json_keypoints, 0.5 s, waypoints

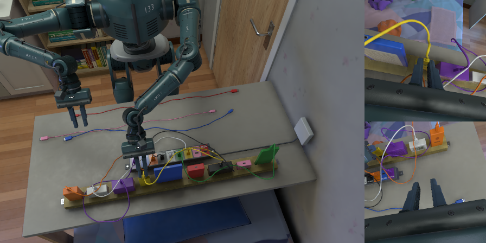R 484 -253 199, 59 -1 -81, 0 -100 1, 23. L 677 -61 106, 69 0 -72, 1 -100 1, 10. Base. Camera 1074 5 1052, -52 10 -85, 19 98 0
{"right": {"points": [413.6, -252.1, 296.4, 484.0, -231.2, 199.1, 484.2, -274.3, 199.5]}, "left": {"points": [594.0, -61.0, 192.7, 677.4, -76.2, 106.4, 677.3, -46.0, 106.2]}, "base": [0.0, 0.0, 0.000]}

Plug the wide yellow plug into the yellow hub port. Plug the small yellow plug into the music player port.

{"right": {"points": [417.3, -252.3, 294.3, 487.3, -231.3, 196.7, 487.5, -274.4, 197.1]}, "left": {"points": [598.4, -60.7, 196.7, 677.5, -82.7, 106.5, 677.2, -39.5, 106.1]}, "base": [0.0, -0.2, 0.000]}
